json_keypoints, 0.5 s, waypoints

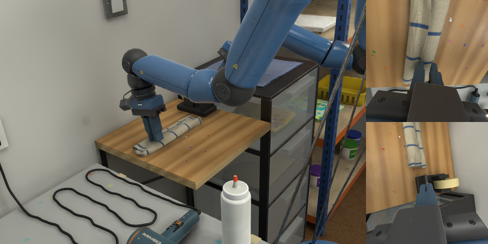R 470 -69 126, 49 40 -77, 85 -1 53, 1. L 512 197 35, -21 1 -98, -98 5 21, 14. Base. Camera -195 931 579, 57 -69 -44, -79 -60 -7
{"right": {"points": [411.1, -117.2, 218.7, 461.0, -68.5, 120.5, 479.0, -68.7, 131.9]}, "left": {"points": [536.5, 195.6, 152.4, 495.3, 198.1, 38.5, 528.3, 196.3, 31.5]}, "base": [0.0, 0.0, 0.000]}

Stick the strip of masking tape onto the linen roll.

{"right": {"points": [465.8, -113.2, 262.7, 482.3, -64.5, 153.8, 501.7, -64.5, 158.5]}, "left": {"points": [535.7, 196.4, 152.2, 495.8, 198.3, 37.8, 528.9, 196.5, 31.3]}, "base": [-0.1, -0.3, 0.000]}
